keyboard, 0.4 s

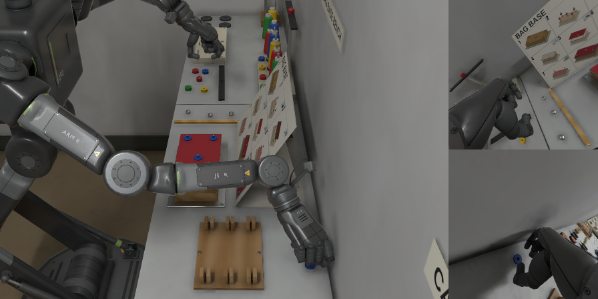R 174 842 746, 6 99 -9, 62 -10 -78, 20, tips 17 23 106, 17 71 108, 6 44 74, -10 40 66, -21 39 59. L -73 669 1410, 0 100 0, -100 0 3, 21, tips 17 -22 106, 17 -72 107, 6 -44 74, -10 -40 66, -21 -39 60. Base. Camera 862, -1 58 81, 100 2 0

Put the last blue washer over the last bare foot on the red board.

R> a1 f1 s1 L> s2 x1
